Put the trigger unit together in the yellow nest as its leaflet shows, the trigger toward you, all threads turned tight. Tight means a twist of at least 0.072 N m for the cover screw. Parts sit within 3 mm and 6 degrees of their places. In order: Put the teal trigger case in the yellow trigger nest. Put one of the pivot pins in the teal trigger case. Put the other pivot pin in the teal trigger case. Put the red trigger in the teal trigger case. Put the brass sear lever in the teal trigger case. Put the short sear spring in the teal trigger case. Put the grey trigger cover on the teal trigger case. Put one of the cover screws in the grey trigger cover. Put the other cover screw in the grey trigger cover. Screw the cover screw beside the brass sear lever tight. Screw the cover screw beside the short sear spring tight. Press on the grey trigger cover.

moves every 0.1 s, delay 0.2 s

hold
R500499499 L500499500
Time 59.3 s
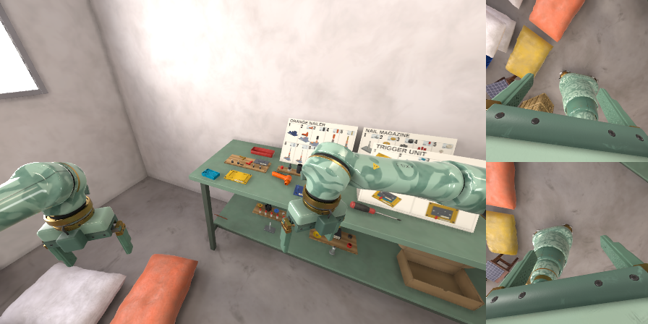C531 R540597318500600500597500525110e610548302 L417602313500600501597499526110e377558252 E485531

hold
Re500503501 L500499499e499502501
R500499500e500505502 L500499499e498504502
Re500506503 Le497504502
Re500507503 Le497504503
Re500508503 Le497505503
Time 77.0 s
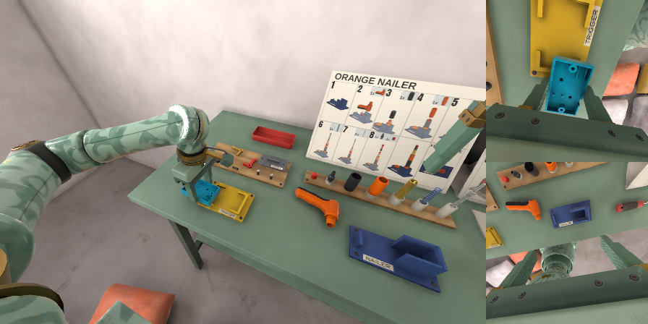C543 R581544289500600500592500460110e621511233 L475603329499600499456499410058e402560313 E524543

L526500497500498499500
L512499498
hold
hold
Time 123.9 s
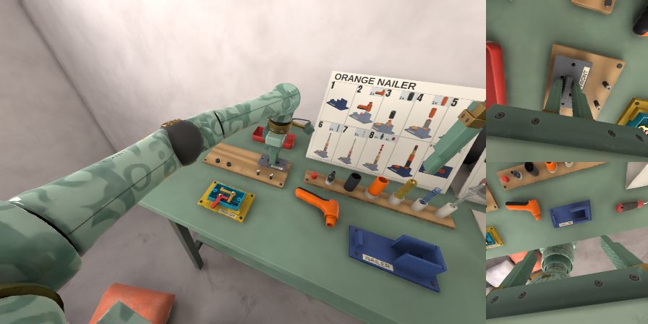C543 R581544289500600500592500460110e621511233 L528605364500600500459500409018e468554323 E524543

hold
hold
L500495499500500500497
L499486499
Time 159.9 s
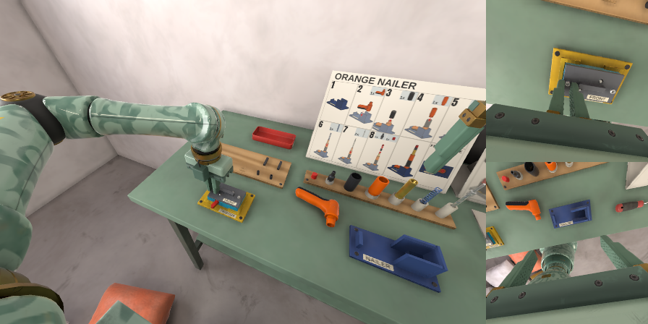C543 R581544289500600500592500460110e621511233 L480602330500600501587501451009e408539320 E524543

L498500502499552500497
L499500502499553500500
L500500502500553500500
L500500502500553500500
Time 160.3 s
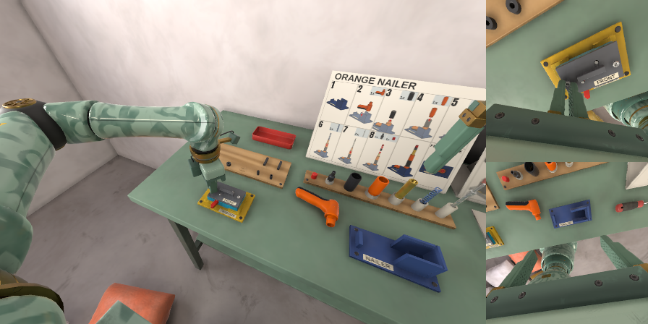C543 R581544289500600500592500460110e621511233 L479602331500600500537500407008e407543319 E524543

L500500502500553500500
L501500502500553500500
L502500502500553500500
L502500502500553500500
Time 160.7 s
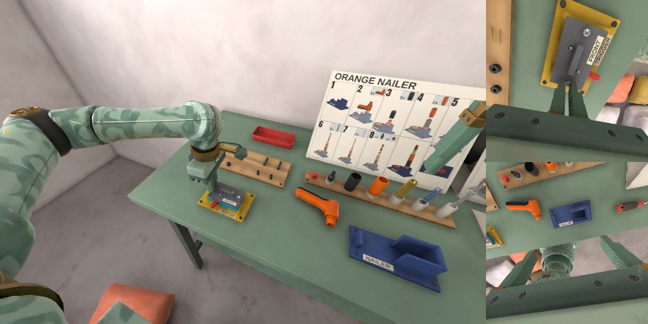C543 R581544289500600500592500460110e621511233 L479602332500600500457500410008e408546319 E524543

L502500501500553500500
L502500500500553500500
L503500500500552500500
L503500499500549500500
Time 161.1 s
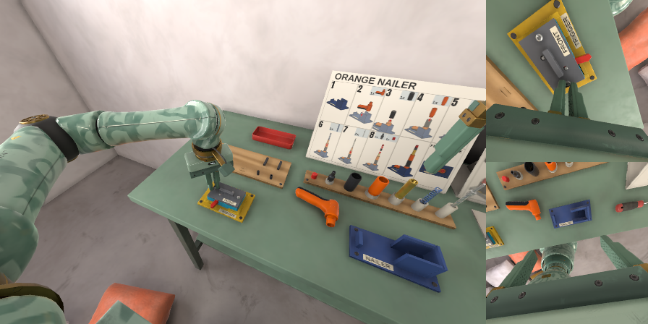C543 R581544289500600500592500460110e621511233 L480602333500600500405500470008e409550319 E524543

L502500499500530500500
L500500499500510500500
hold
hold
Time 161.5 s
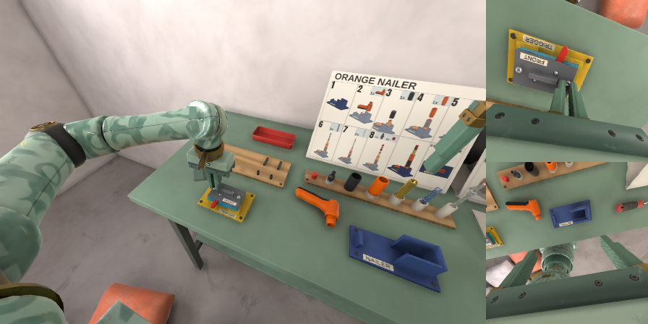C543 R581544289500600500592500460110e621511233 L481602333500600501406499535008e410553319 E524543

L499500500500488500504
L499500500500475500500
L498500500500462500500
L497499500501452500500
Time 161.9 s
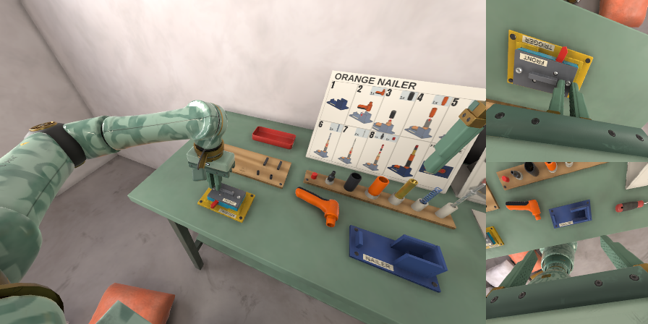C543 R581544289500600500592500460110e621511233 L481602333500600501404499530012e410553319 E524543

L497499499501448500500
L497499498500447500500
L498499498500447500500
L498499498501447500500
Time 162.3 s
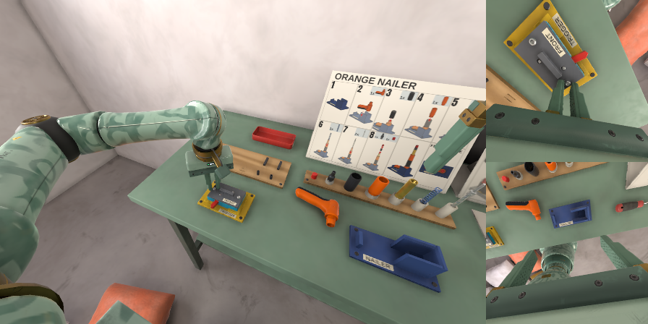C543 R581544289500600500592500460110e621511233 L480602333500600501407500462012e409549319 E524543

L499499497501447500500
L499500497500447500500
L499500497500447500500
L500499497501447500500
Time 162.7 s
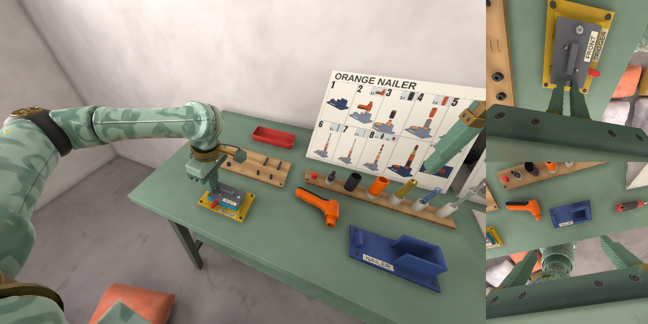C543 R581544289500600500592500460110e621511233 L479602332500600501464501407012e408545319 E524543

L501499497501447500500
L502499497500447499500
L502499497500447499500
L502499498500451500500
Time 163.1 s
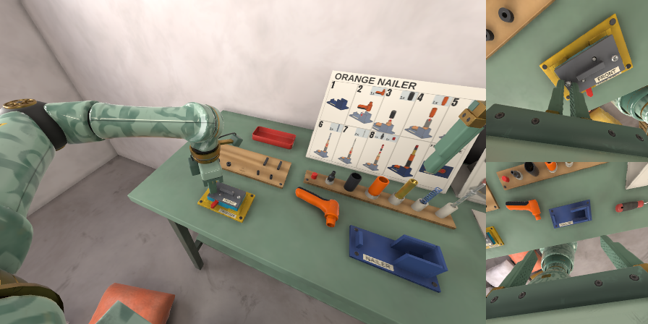C543 R581544289500600500592500460110e621511233 L479602331500600501544501410012e408542320 E524543

L501499499500470500500
L500499499500490500500
hold
hold
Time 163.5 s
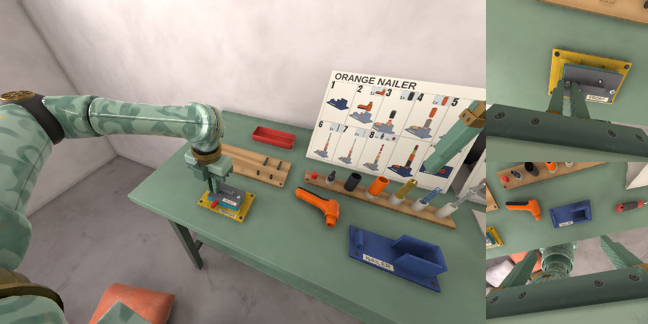C543 R581544289500600500592500460110e621511233 L480602330500600501590500456012e408539320 E524543

L500500500500512500496
L499500500500526500500
L498500501500538500500
L498500501500548500497
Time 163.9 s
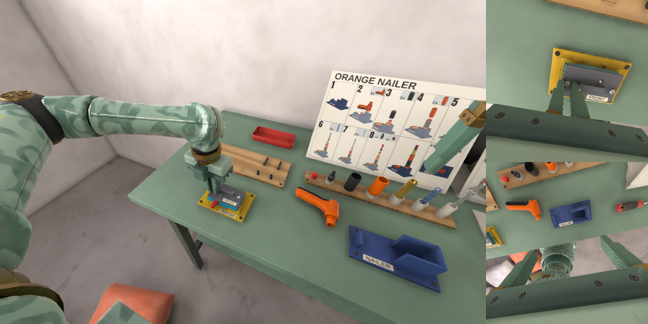C543 R581544289500600500592500460110e621511233 L480602330500600501587500451008e408539320 E524543

L498500502499552500500
L499500502499553500500
L499500502500553500500
L500500502500553500500
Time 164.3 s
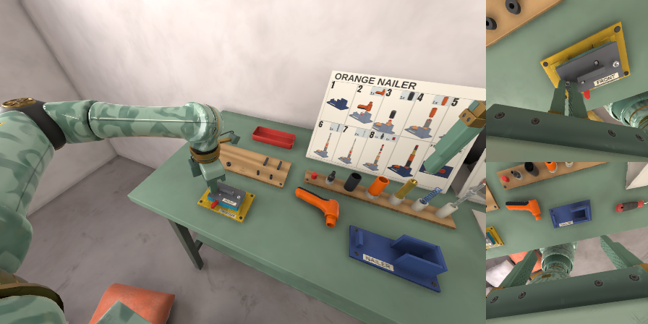C543 R581544289500600500592500460110e621511233 L479602331500600500537500407008e407542319 E524543

L500500502500553500500
L501500502500553500500
L502500502500553500500
L502500501500553500500
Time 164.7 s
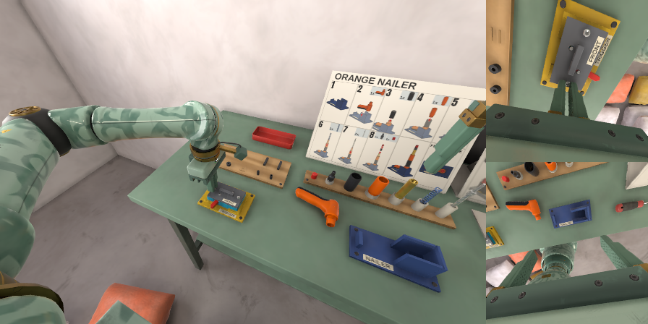C543 R581544289500600500592500460110e621511233 L479602332500600500457500410008e407546319 E524543

L502500501500553500500
L502500500500553500500
L503500500500553500500
L503500499500549500500
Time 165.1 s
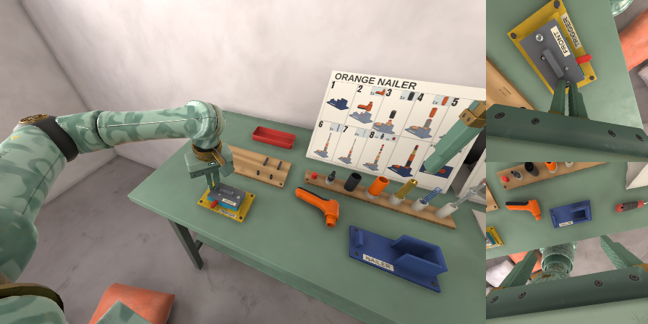C543 R581544289500600500592500460110e621511233 L480602333500600500405500469008e409550319 E524543

L502500499500530500500
L500500499500510500500
hold
L500500500500500500500
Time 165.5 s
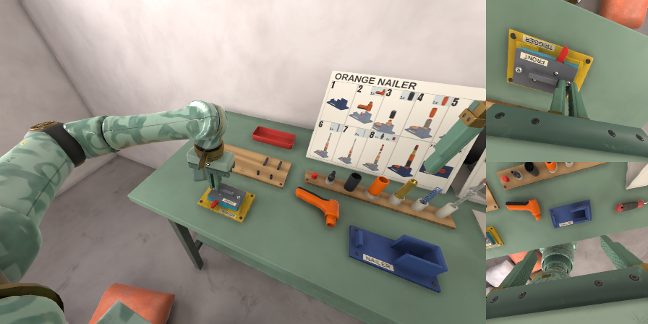C543 R581544289500600500592500460110e621511233 L481602333500600500406499535008e410553319 E524543

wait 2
L499500500500488500504e499502499
L498500500500475500500
L498500500501462500500
L498499500501452500500
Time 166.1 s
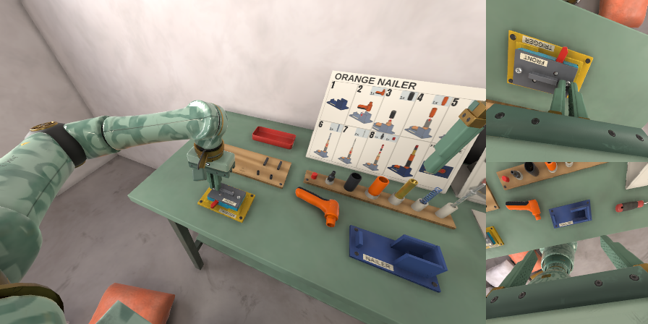C543 R581544289500600500592500460110e621511233 L481602333500600500404500530011e410554319 E524543

L497499499501448500500
L497499498500447500500
L498499498500447500500
L498499498501447500500
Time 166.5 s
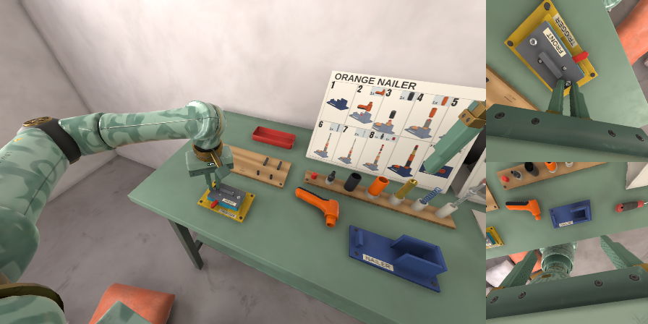C543 R581544289500600500592500460110e621511233 L480602333500600501407500462012e409550319 E524543

L498499497501447500500
L499499497500447500500
L500500497500447500500
L500500497501447500500
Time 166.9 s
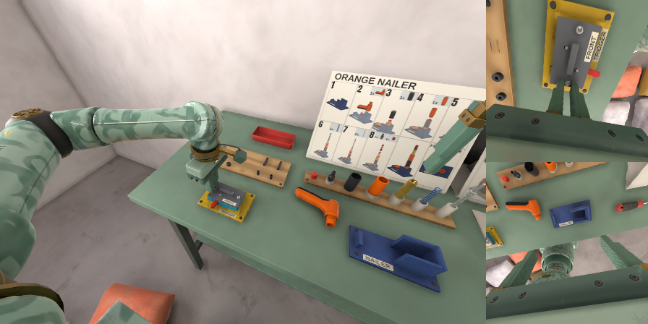C543 R581544289500600500592500460110e621511233 L479602332500600501464501407012e408546319 E524543

L501499497501447500500
L501499497500447500500
L502499497500447499500
L502499498500451499500
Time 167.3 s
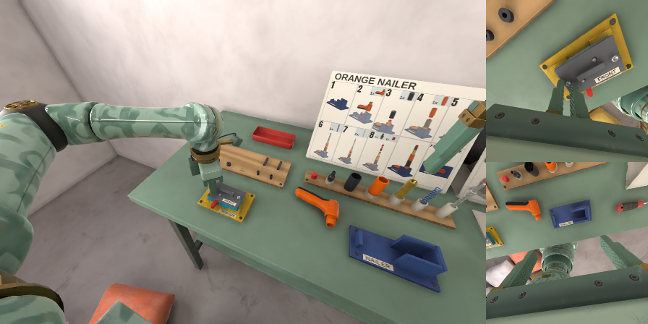C543 R581544289500600500592500460110e621511233 L479602331500600501544501410012e408543320 E524543

L501499499500470500500
L500499499500490500500
hold
hold
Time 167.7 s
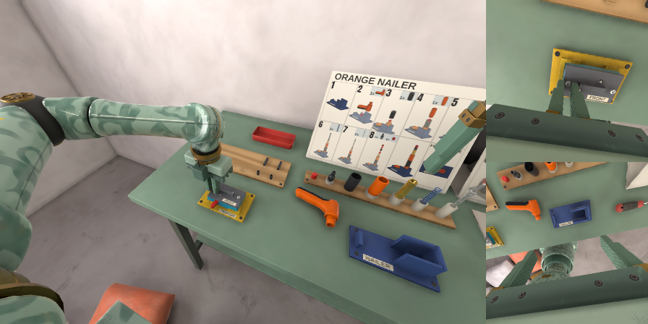C543 R581544289500600500592500460110e621511233 L480602330500600500590500456012e408540320 E524543

L500500500500512500496
L499500500500525500500
L498500501500538500500
L498500501500549500500
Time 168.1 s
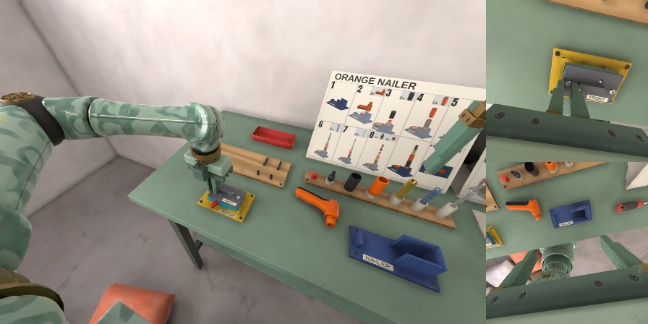C543 R581544289500600500592500460110e621511233 L480602330500600500587500451008e408540320 E524543

L498500502500553500497
L499500502500552500500
L499500502500553501500
L500500502500553501500
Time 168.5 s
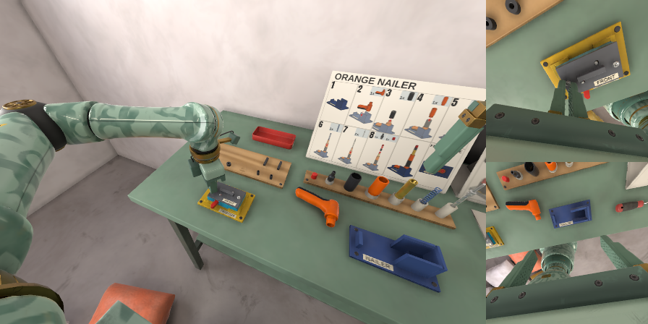C543 R581544289500600500592500460110e621511233 L479602331501600500536500407008e407543319 E524543

L500500502499553500500
L501500502499553500500
L502500502500553500500
L502500502500553500500
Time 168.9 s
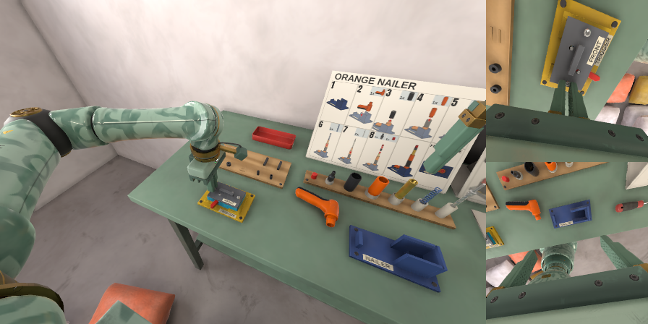C543 R581544289500600500592500460110e621511233 L479602332500600500457500410008e408547319 E524543

L502500501500553500500
L503500500500553500500
L503500500500553500500
L502500499500549500500
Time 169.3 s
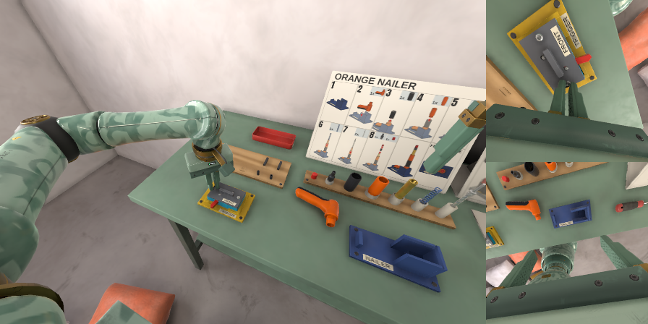C543 R581544289500600500592500460110e621511233 L480602333500600500405500470008e409550319 E524543

L502500499500530500500
hold
L500500500500501500500
hold
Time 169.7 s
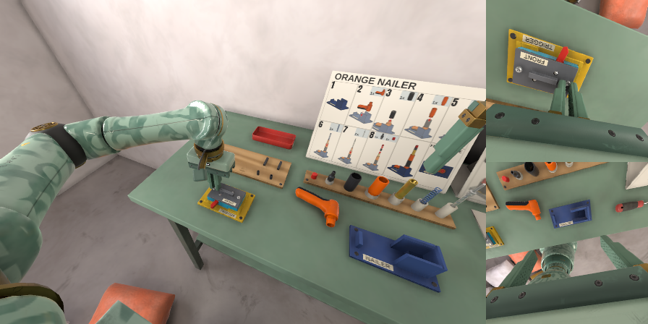C543 R581544289500600500592500460110e621511233 L481602333499600501406499535008e410554319 E524543

hold
L499500500500488500505
L499500500500475500500
L498500500501462500500
L497499500501452500500
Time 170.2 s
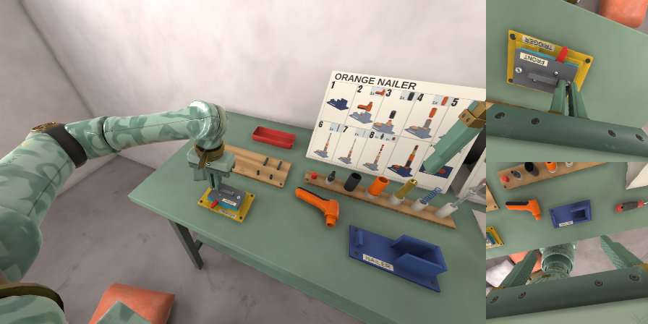C543 R581544289500600500592500460110e621511233 L481602333499600500404499529013e410553319 E524543

L497499499501448499500
L497499498501447500500
L498499498500447500500
L498499497500448500500
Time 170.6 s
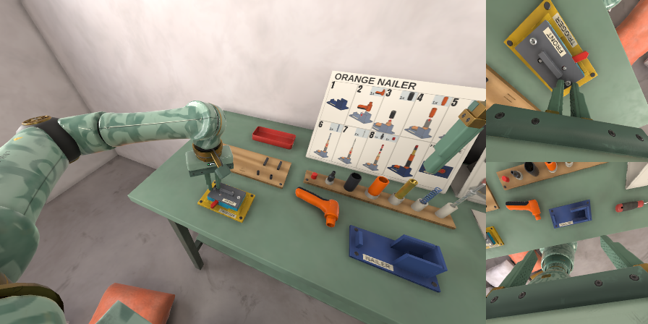C543 R581544289500600500592500460110e621511233 L480602333500600501407500462013e409550319 E524543

L498500497500448500500
L499499497501447500500
L500499497501447500500
L500499497500447500500
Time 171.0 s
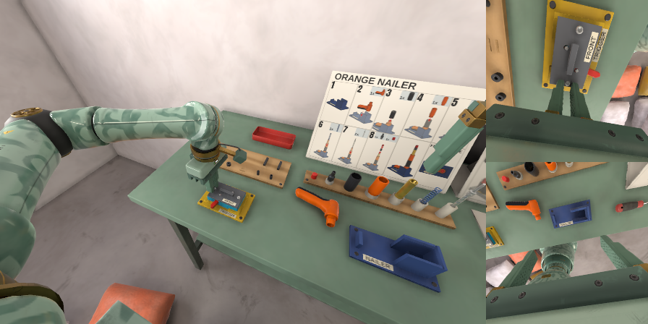C543 R581544289500600500592500460110e621511233 L479602332500600500464500407013e408546319 E524543

L501499497500447500500
L502499497500447500500
L502499497501447500500
L502500497501451500500
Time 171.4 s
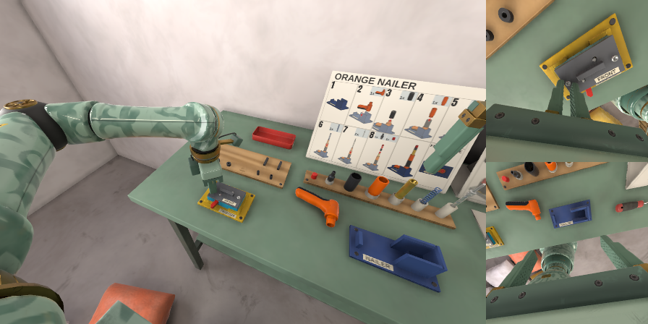C543 R581544289500600500592500460110e621511233 L479602331500600500543501410013e408542320 E524543

L501500498500470499500
L500499500500490499500
hold
hold
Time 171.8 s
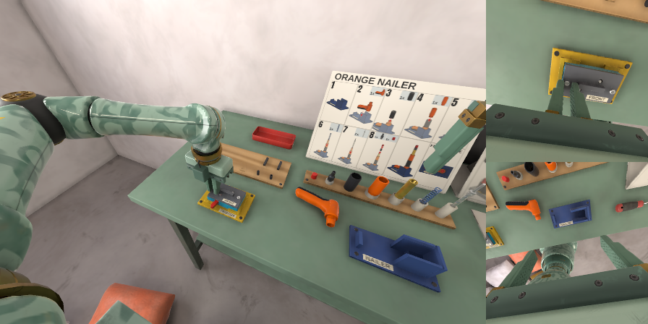C543 R581544289500600500592500460110e621511233 L480602330500600501590500456013e408539320 E524543

L499500500500512500495
L498500500500526500500
L498499500499538500500
L498500501499548500500
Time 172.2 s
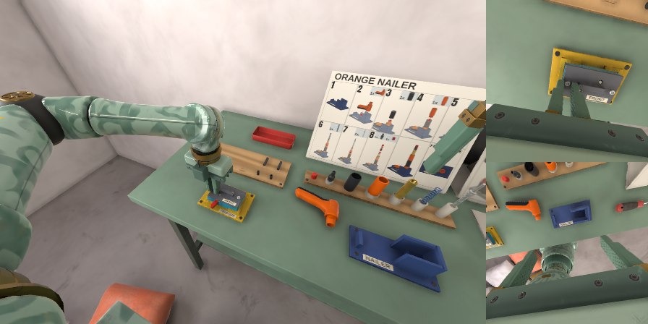C543 R581544289500600500592500460110e621511233 L480602330500600501587500451008e408540320 E524543

L499500502500552500497
L499500502500553500500
L499500502500553500500
L500500502500553500500
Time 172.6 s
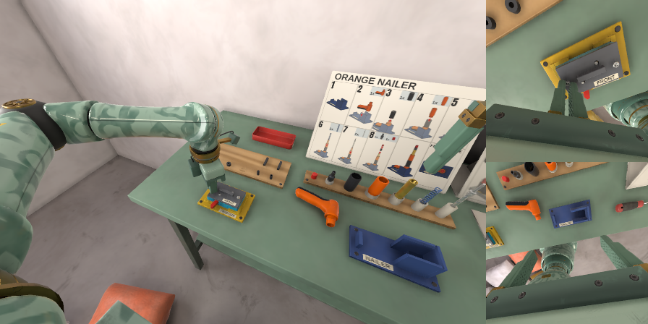C543 R581544289500600500592500460110e621511233 L479602331500600500537500407008e407543319 E524543

L500500502500553500500
L501500502500553500500
L502500502500553500500
L502500502500553500500
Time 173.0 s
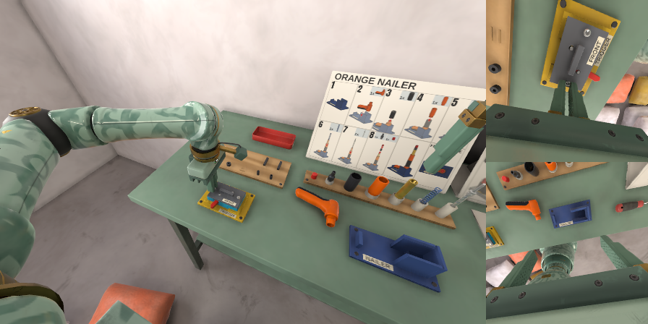C543 R581544289500600500592500460110e621511233 L479602332500600500457500410008e407546319 E524543

L502500501500553500500
L503500500500553500500
L503500500500553500500
L503500499500549500500
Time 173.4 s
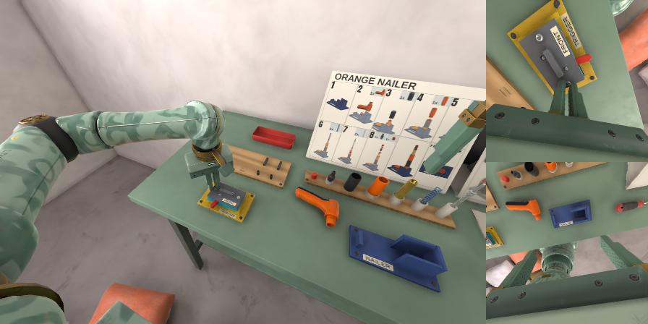C543 R581544289500600500592500460110e621511233 L480602333500600500405500470008e409550319 E524543

L502500499500530500500
L500500499500510500500
L500500500
L500500500500500500500
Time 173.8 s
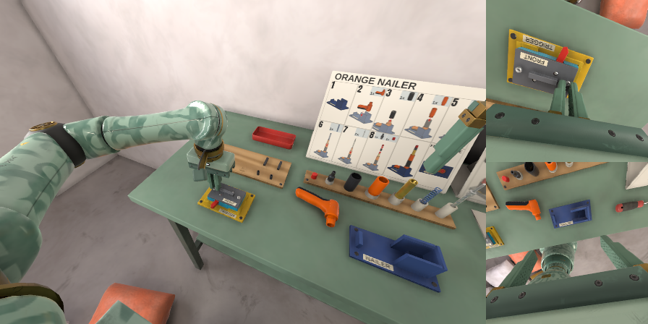C543 R581544289500600500592500460110e621511233 L481602333500600500406500535008e410553319 E524543

hold
L500500500500498500504
L499500500500488500500
L499500500501476500500
L499499500501463500500
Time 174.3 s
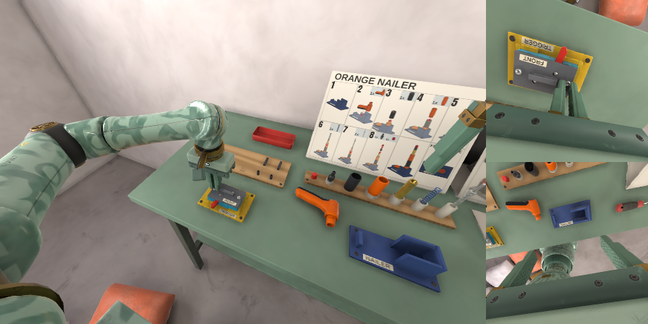C543 R581544289500600500592500460110e621511233 L481602333500600500407500536008e410554319 E524543

L498499499500452500500
L498499499500448500500
L498499498501447500500
L498499498501447500500
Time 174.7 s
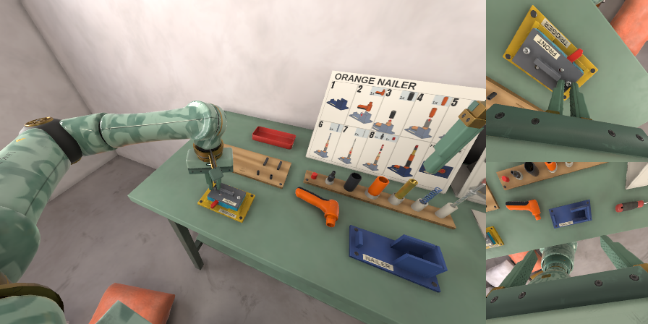C543 R581544289500600500592500460110e621511233 L481602333500600500402500482012e409551319 E524543

L498499498500447500500
L498500498500447500500
L499500497500447500500
L500499497500447500500
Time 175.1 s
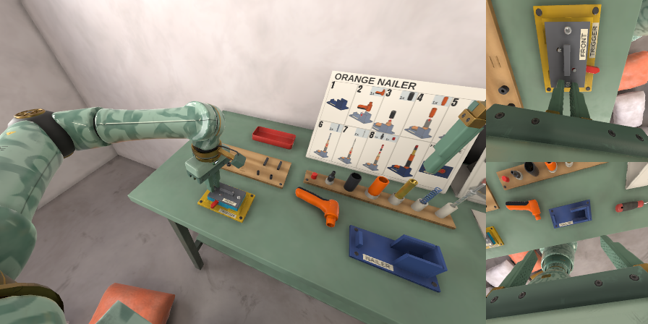C543 R581544289500600500592500460110e621511233 L480602332500600500446500416012e408547319 E524543

L500499497501447500500
L501499497501448500500
L501499498500448500500
L501500498500447500500
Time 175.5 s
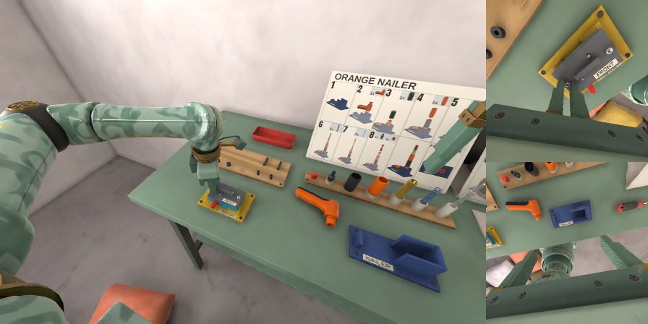C543 R581544289500600500592500460110e621511233 L480602331500600501525501403012e408543320 E524543

L501500498500451500500
L501499498500469500500
hold
hold
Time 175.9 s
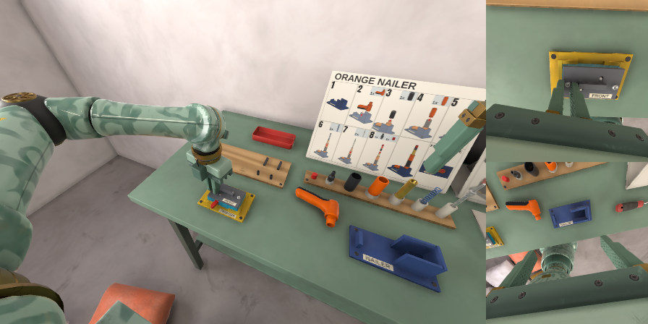C543 R581544289500600500592500460110e621511233 L480602330500600500586500449012e409539320 E524543

hold
L499500500500512500488
L499500500500525500500
L499500500500536500500
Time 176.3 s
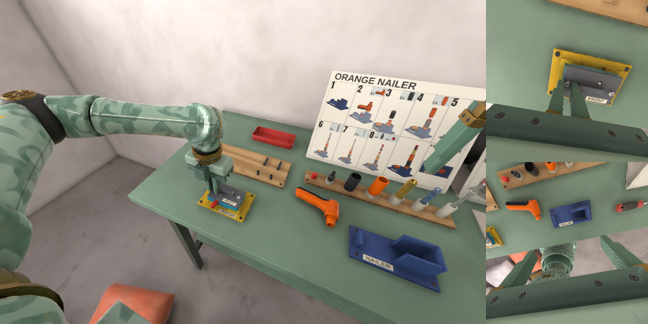C543 R581544289500600500592500460110e621511233 L480602330500600500590500457012e409539320 E524543

L499500501500544500500
L499500501499547500500
L499500501499544500500
L499500501500530500500
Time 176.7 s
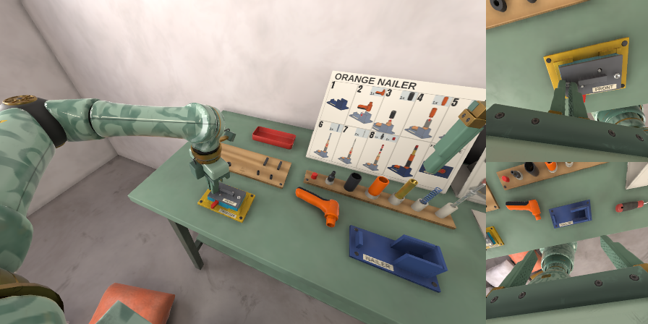C543 R581544289500600500592500460110e621511233 L480602331500600501557501418008e408541320 E524543

L499500500500515500500
L500500500500508500500
L500500500500507500500
L500500500500507500500
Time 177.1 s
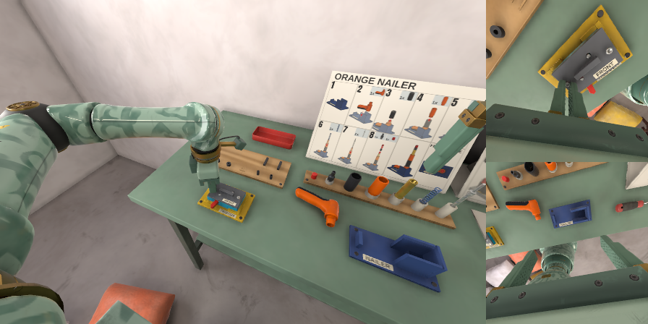C543 R581544289500600500592500460110e621511233 L480602331500600500513500401007e408544320 E524543

L500500500500508500500
L500500500500513500500
L500500500500518500500
L500500500500520500500
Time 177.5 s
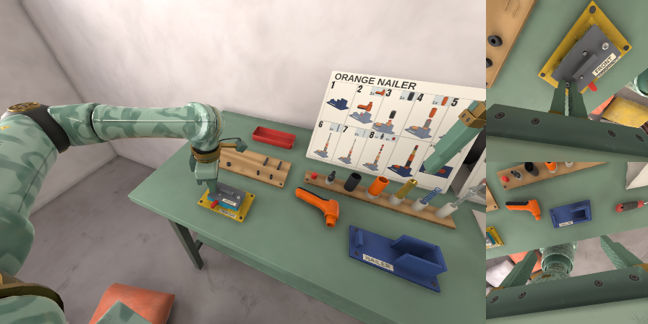C543 R581544289500600500592500460110e621511233 L480602331500600500502500400007e408544320 E524543

L500500501500521500500
L500500501499521500500
L500500500500521500500
L500500500500521500500
